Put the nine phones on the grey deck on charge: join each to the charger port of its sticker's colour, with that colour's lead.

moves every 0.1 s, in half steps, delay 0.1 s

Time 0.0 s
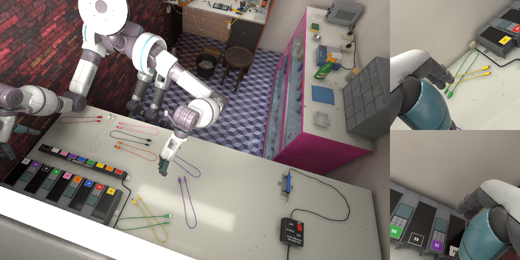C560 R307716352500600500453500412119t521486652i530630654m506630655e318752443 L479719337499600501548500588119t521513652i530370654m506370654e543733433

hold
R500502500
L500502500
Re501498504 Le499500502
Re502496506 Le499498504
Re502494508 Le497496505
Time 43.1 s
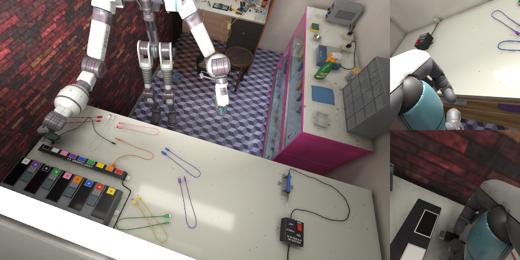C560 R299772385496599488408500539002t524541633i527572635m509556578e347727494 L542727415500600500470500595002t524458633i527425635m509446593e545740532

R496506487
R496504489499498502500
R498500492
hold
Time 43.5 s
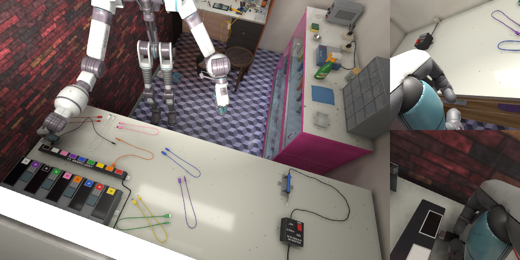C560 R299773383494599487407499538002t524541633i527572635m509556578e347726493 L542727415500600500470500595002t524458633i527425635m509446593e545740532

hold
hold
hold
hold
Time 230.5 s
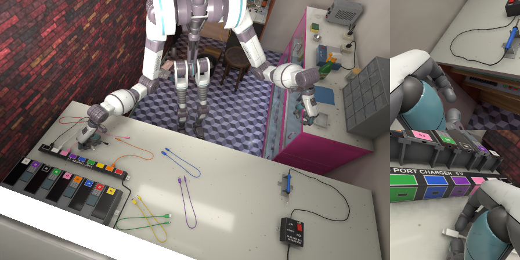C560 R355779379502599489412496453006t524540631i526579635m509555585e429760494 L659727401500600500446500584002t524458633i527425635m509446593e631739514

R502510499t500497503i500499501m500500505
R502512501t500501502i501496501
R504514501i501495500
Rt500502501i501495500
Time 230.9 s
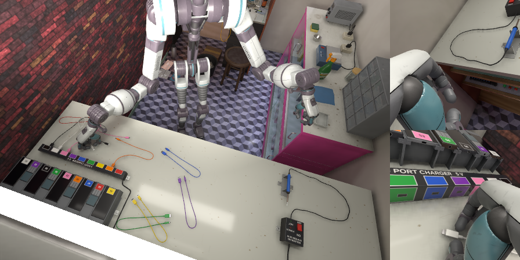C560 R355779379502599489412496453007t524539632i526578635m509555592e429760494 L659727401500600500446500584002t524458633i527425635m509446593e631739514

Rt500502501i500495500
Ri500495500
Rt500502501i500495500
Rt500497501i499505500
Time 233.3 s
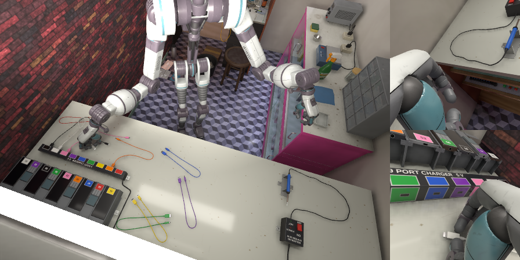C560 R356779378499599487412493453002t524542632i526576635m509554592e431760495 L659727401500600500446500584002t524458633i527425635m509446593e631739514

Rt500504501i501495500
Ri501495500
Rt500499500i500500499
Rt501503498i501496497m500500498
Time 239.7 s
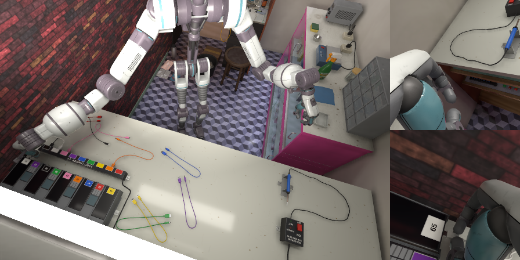C560 R285764357491599492409495541000t524545633i527572636m509556578e392708437 L659727401500600500446500584002t524458633i527425635m509446593e631739514

Rt502507497i502492496
Rt502508496i502491495
Rt502511495i502488494
R498502494498500501500t503515492i503485491m500500501
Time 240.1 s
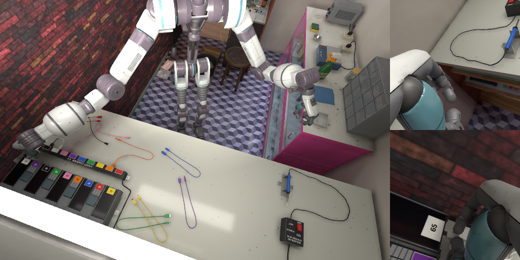C560 R285764357491599492409495541000t524545633i527572636m509556578e392708437 L659727401500600500446500584002t524458633i527425635m509446593e631739514

R500502492499502502500t503516492i503484491
hold
Rt504516492
Rm500500499
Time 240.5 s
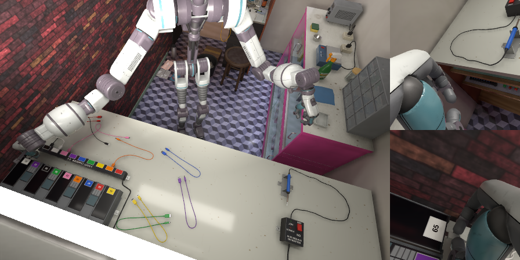C560 R285764356490599492409494542000t522545633i527572636m509556579e392708436 L659727401500600500446500584002t524458633i527425635m509446593e631739514

hold
Rt506519489i504481488
R501502496501498502500t506521488i504480487
R500502494501498504500i504479487
R500502492501498504500
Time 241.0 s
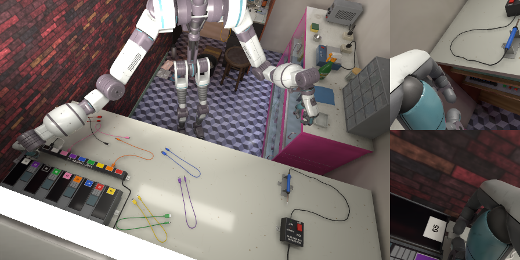C560 R285764356489599492409493541000t522545633i527572636m509556578e392708436 L659727401500600500446500584002t524458633i527425635m509446593e631739514

R499500490t506521488
hold
hold
hold
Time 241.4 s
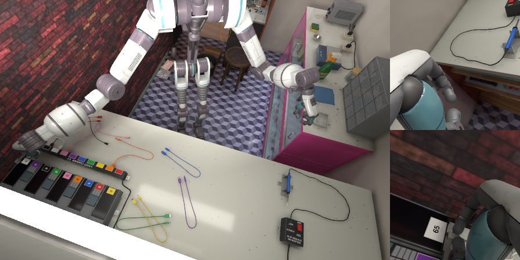C560 R284764356487599492409492541000t522546633i528572636m509556578e392708436 L659727401500600500446500584002t524458633i527425635m509446593e631739514

R499502490t507522487i504478485
R498504488
hold
hold
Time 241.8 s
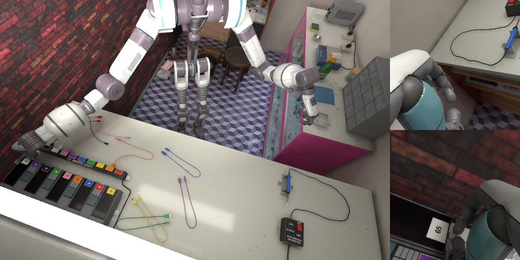C560 R284764355487599492409492541000t523546633i527572636m509556578e392706436 L659727401500600500446500584002t524458633i527425635m509446593e631739514

hold
hold
R501502498
R500500500t504517491i503482489
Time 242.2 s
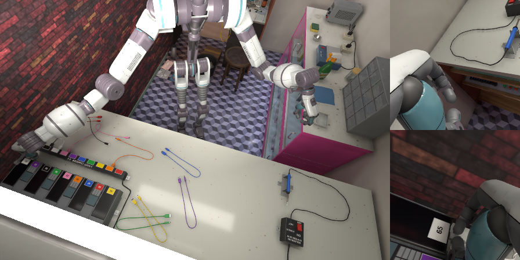C560 R284763354487599492409492541000t523546633i527572637m509556578e392706435 L659727401500600500446500584002t524458633i527425635m509446593e631739514

Rt501506497i501494497
Rt499500500i499500500
Rt499499500i497502500
Rt500498500
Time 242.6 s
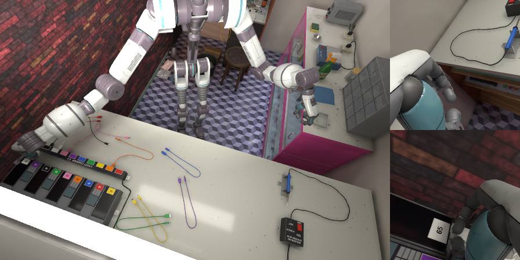C560 R284763354487599492409492541000t523546633i528572636m509556578e392706436 L659727401500600500446500584002t524458633i527425635m509446593e631739514

Ri499502500
Rt500496500i499504500
Rt500496500i499505500m500499504
Rt501497500i500503499m500499507
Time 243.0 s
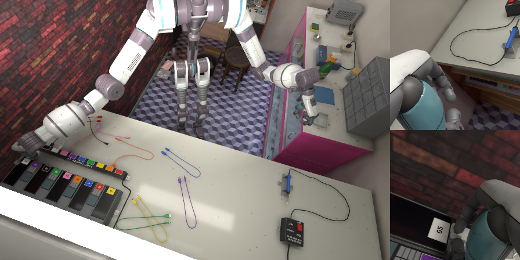C560 R284764354487599492409492541003t523542633i526575636m509556578e392706436 L659727401500600500446500584002t524458633i527425635m509446593e631739514

Rt501498500m500501509
R502496501m500500508
R507478504i500499500m500500507
R517462507500498500500
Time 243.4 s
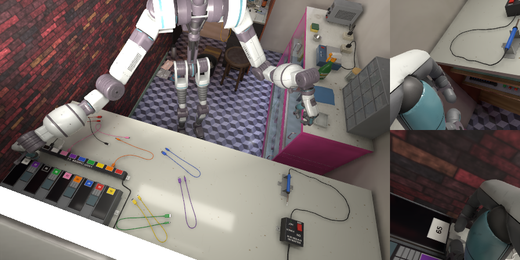C560 R285763355487599492409492541006t524540633i527577635m509555589e392707436 L659727401500600500446500584002t524458633i527425635m509446593e631739514

R539456517500488500500m500500503
R563460527502480499500
R581468532501470498500t500499500i500501500
R592474535501458496500
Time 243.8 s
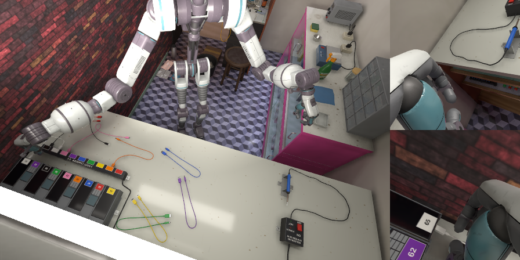C560 R294754359488599491405492531005t524540633i527577636m509555593e399719442 L659727401500600500446500584002t524458633i527425635m509446593e631739514

R602482540501448496500
R612486543503438495500e540588597
R618490545503428495500e530576606
R621500547505422494500e525564608
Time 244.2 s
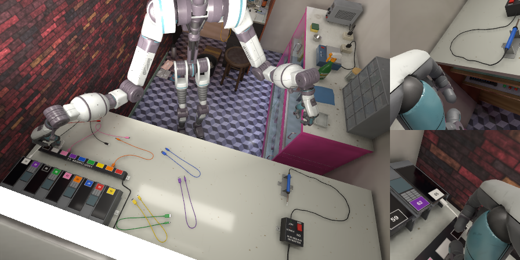C560 R317750368495599488401494490007t524539633i527578636m509555593e409740459 L659727401500600500446500584002t524458633i527425635m509446593e631739514

R620508545504420493500e518552605
R618530543504422493500
R613546541504426493500
R603552535505438494500
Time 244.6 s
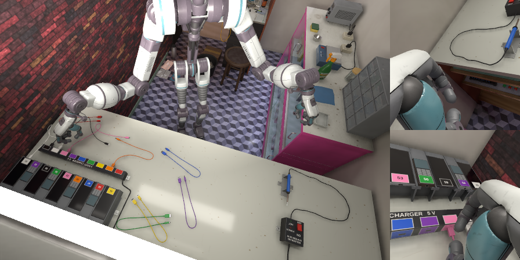C560 R343753378503600491422497438007t524539633i527578636m509555593e414752482 L659727401500600500446500584002t524458633i527425635m509446593e631739514

R589552531503450495500
R573550526503464495500
R556544520503474495500
R542536514501484496500
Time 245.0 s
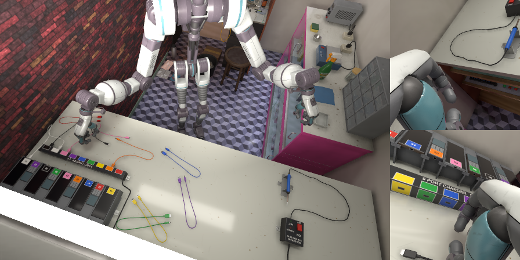C560 R361763385507600495446500416007t524539633i527578636m509555593e417757499 L659727401500600500446500584002t524458633i527425635m509446593e631739514

R526528509
R512516505499496498500
R504506501
hold
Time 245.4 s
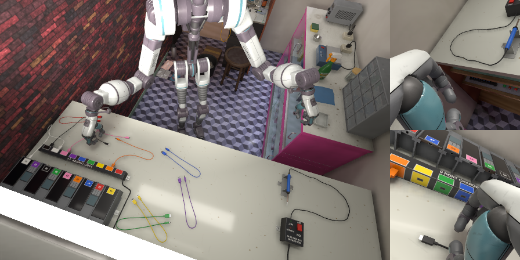C560 R365768386509600495451500413007t524539633i527578636m509555593e420758504 L659727401500600500446500584002t524458633i527425635m509446593e631739514

hold
R511508496498502501500
R523516493494502502500
R531524491493500504500
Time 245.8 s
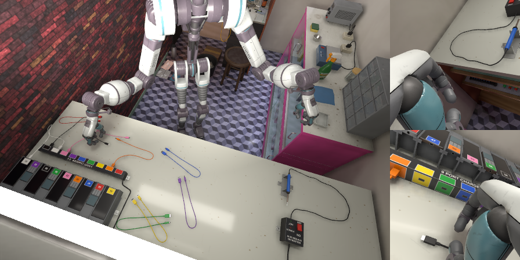C560 R367769386509599494450499413007t524539633i527578636m509555593e421759505 L659727401500600500446500584002t524458633i527425635m509446593e631739514

R531528491491500505500e518508532
R523530493e495500539
R514530498496502501500e492498530
R506522498
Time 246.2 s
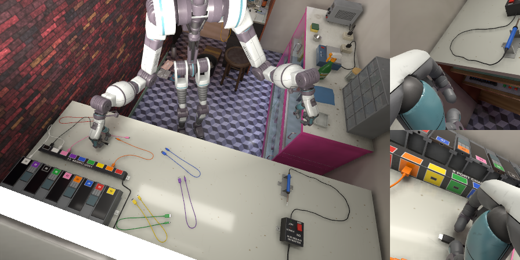C560 R372775384506599489450494413007t524539633i527578636m509555593e424760510 L659727401500600500446500584002t524458633i527425635m509446593e631739514

R502520501
R504506505
R506502513
R507502515
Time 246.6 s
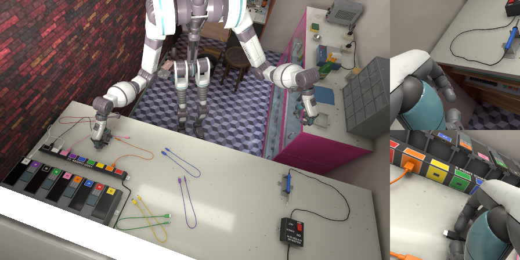C560 R373778385506599489450493414007t524539633i527578636m509555593e425760513 L659727401500600500446500584002t524458633i527425635m509446593e631739514

R506504513
R502506506
R499508498
hold
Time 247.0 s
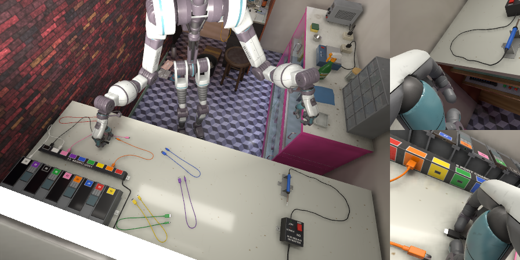C560 R374778387506599488450493414006t524540632i527578636m509555593e426761515 L659727401500600500446500584002t524458633i527425635m509446593e631739514

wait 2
Rt500501501i500498500
Rt500504501i500495500
Ri500495500
Rt500504501i500495500
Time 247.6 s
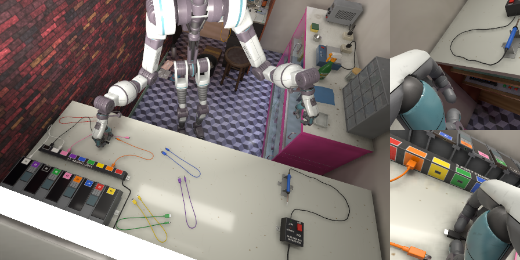C560 R374778386506599489450493414005t524540632i527576636m509555593e426761515 L659727401500600500446500584002t524458633i527425635m509446593e631739514

Ri501495500
Rt500502501i500498500
Rt501500499i501498498
Rt501504497i501494496m500500497
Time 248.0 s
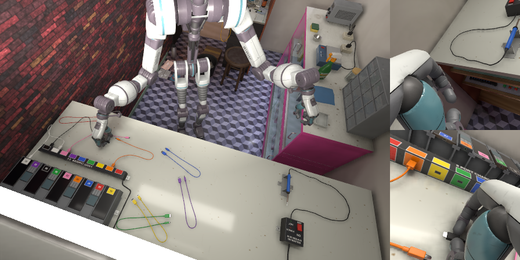C560 R374778386506599489450493414000t524543633i527571636m509555593e426761515 L659727401500600500446500584002t524458633i527425635m509446593e631739514

Rt502509496i502490494m500499496
Ri502490495m500499496
Rt501511496i502489495m500500496
R500504500m500500496
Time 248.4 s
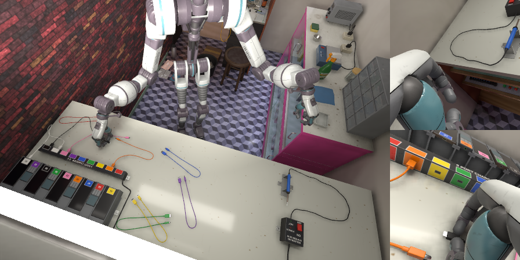C560 R374778386506599489450493414000t524543632i528570635m509554589e426761515 L659727401500600500446500584002t524458633i527425635m509446593e631739514

R500500500m500500496
R499496498m500500496
R499488498
R500468500m500500496
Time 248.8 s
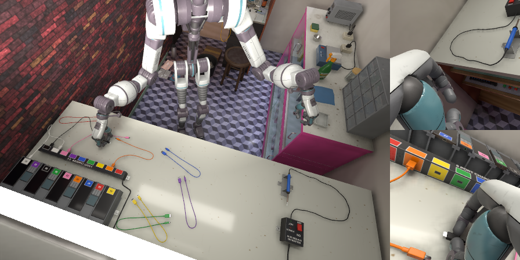C560 R374778386506599489450493414000t524543632i527570636m509554583e426761515 L659727401500600500446500584002t524458633i527425635m509446593e631739514

R501456502
R500468500
Rm500501498
hold
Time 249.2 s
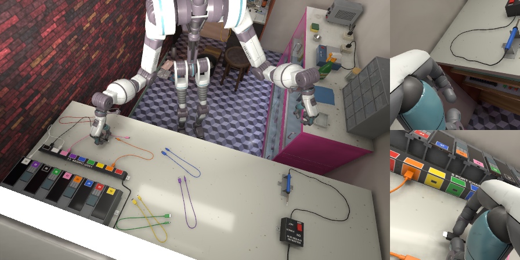C560 R374771386506599488450493414000t524543632i527570636m509554580e424760513 L659727401500600500446500584002t524458633i527425635m509446593e631739514

hold
R484482496500504500500
R469464493500510500500
R445448485500528500500
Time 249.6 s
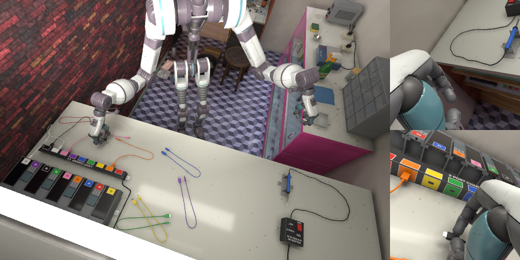C560 R372769386506599488448493415000t524543632i527570636m509555579e423760512 L659727401500600500446500584002t524458633i527425635m509446593e631739514

R425444479500546500500
R408448472500566500500
R398462466500580500500
R397478458501588502500
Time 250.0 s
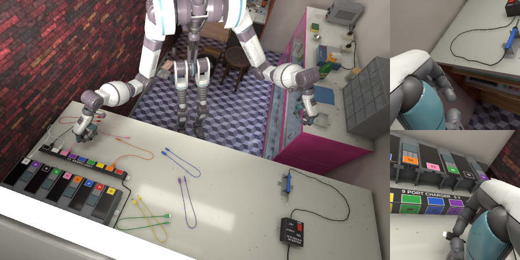C560 R352757380502599486415494447000t524543632i527570636m509555579e423757490 L659727401500600500446500584002t524458633i527425635m509446593e631739514

R399494451501590502500
R401506442501590504500
R403514438501588504500e484430360
R412518433502576506500
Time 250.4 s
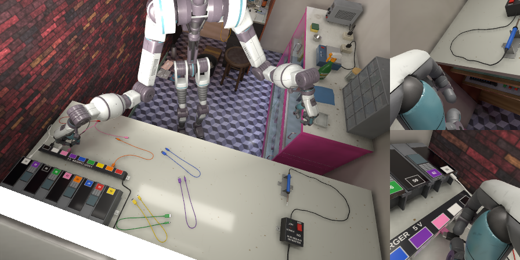C560 R333757370495599488400495502000t524543632i527570636m509555579e425750467 L659727401500600500446500584002t524458633i527425635m509446593e631739514

R425522431502560506500
R444520433501538504500
R463516440501522502500
R478514455
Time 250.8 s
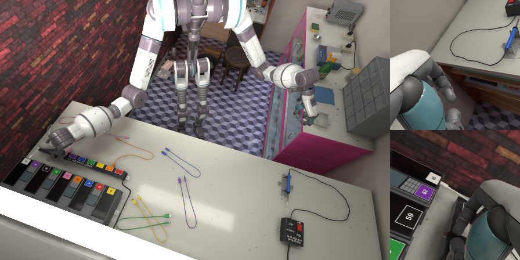C560 R319762356490599492408494539000t524543632i527570636m509555579e418732442 L659727401500600500446500584002t524458633i527425635m509446593e631739514

R488510466499502502500
R495506483
hold
hold
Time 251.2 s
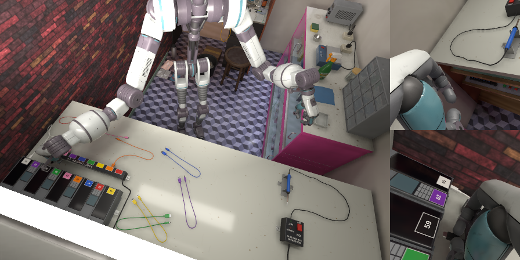C560 R316763350489599493409493541000t524543632i527570636m509555579e415724436 L659727401500600500446500584002t524458633i527425635m509446593e631739514

hold
R494502494505504496500
R490502488510506493500
R492498488
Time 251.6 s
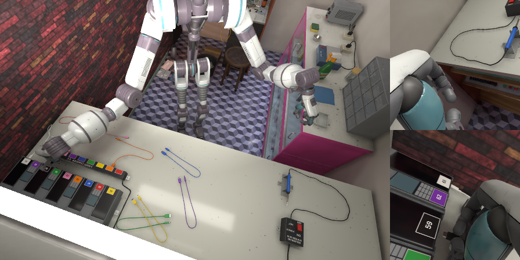C560 R316764349491599495410494543000t524543632i527570636m509555579e414723435 L659727401500600500446500584002t524458633i527425635m509446593e631739514

R496500493504500499500
hold
hold
hold
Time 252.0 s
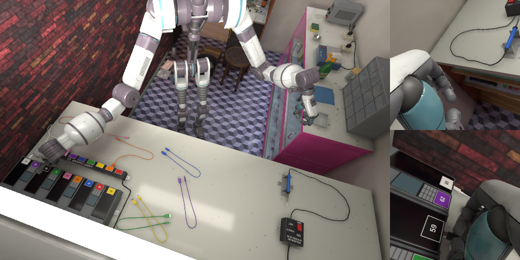C560 R315763348492600498410494543000t524543632i527570636m509555579e411718431 L659727401500600500446500584002t524458633i527425635m509446593e631739514

hold
hold
R502500499500502500500
R501500498
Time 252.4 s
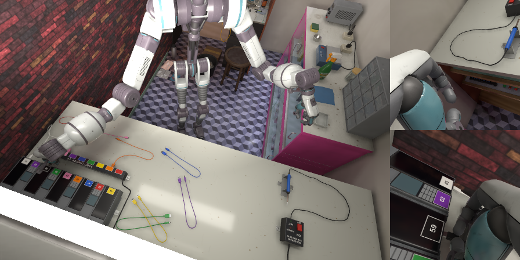C560 R315763348492600498410494543000t524543632i527570636m509555579e411718431 L659727401500600500446500584002t524458633i527425635m509446593e631739514

R499500496
R498500494
R498500494
hold
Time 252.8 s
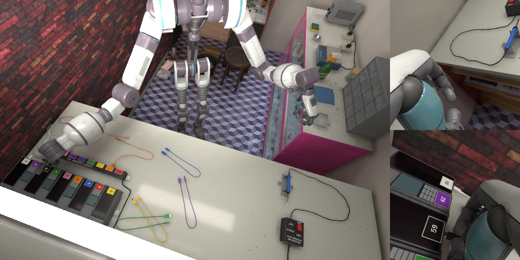C560 R315763347492600498410494544000t523543632i527570636m509555579e411717430 L659727401500600500446500584002t524458633i527425635m509446593e631739514

hold
hold
R500502494t503515493i503484490
R500502492501500502500i504483489
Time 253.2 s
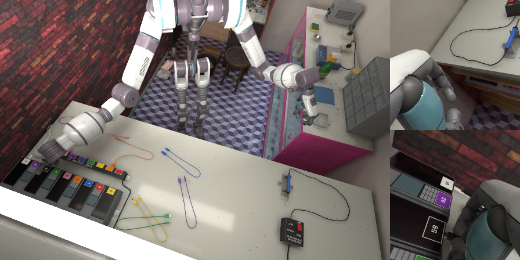C560 R315763347492600498410494544000t523544632i527570636m509555579e411716430 L659727401500600500446500584002t524458633i527425635m509446593e631739514

R497502490t504517493i503482489m500501500
R497502490t504517492i501482489
hold
hold
